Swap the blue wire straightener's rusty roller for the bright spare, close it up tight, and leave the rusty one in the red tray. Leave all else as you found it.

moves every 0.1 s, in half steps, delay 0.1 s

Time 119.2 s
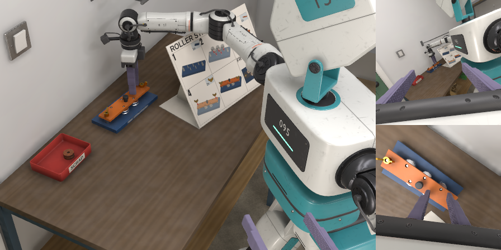C539 R450774639501600500506500600046e524706631 L542705429473507596594523525128e618745384

R533500538501476502500
R554500516503476500500
R567500491502476499500
R559500481499478498496
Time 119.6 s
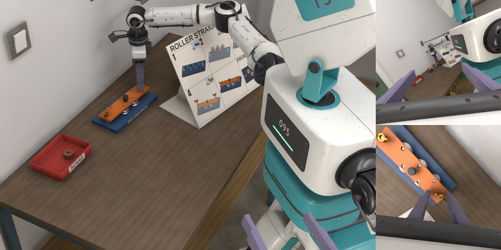C539 R457774645499600501487499599046e529700633 L542705430473507596594523525128e618745384

R507500502499486498500
R459502525
R463506521
hold
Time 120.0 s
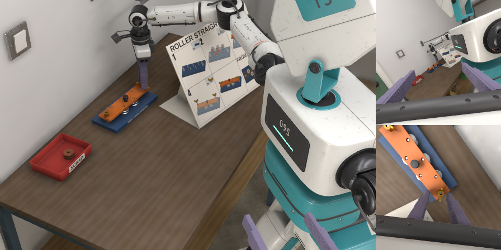C539 R456774646501600499479501598046e531697633 L542705430473507596594523525128e618745384

hold
hold
hold
hold
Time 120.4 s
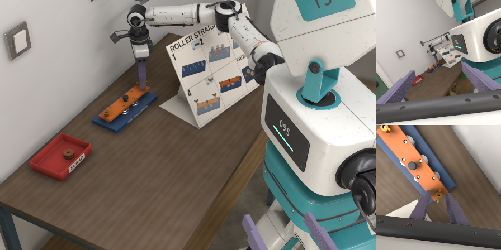C539 R456774647500600500479500598042e530699633 L542705430473507596594523525128e618745384

hold
R500510500500502500486
R498520501
R498516501500500500500
R500506500
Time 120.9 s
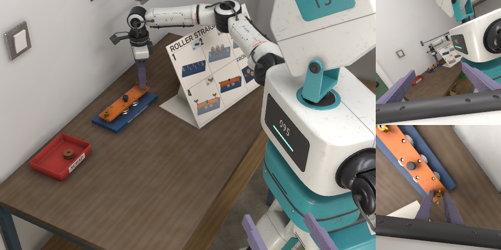C539 R456776647500600500480500598028e529700633 L542705430473507596594523525128e618745384

hold
hold
hold
R500500500500500500472
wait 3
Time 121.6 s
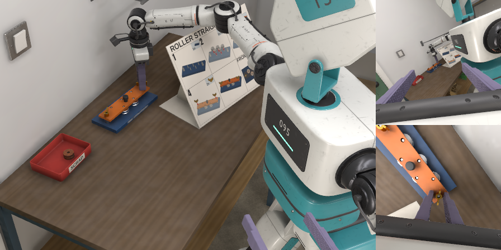C539 R456777647500600500479500598028e529700633 L542705430473507596594523525128e618745384

hold
hold
R499500498500524500500
R499500498500566500500
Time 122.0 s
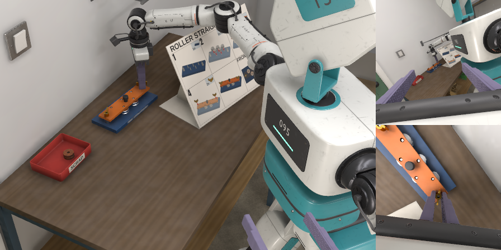C539 R456777647500600501482499598016e529700633 L542705430473507596594523525128e618745384

R500500500500594500500
R502500499500602500500
R500500500500596500500
R500500500500582500500
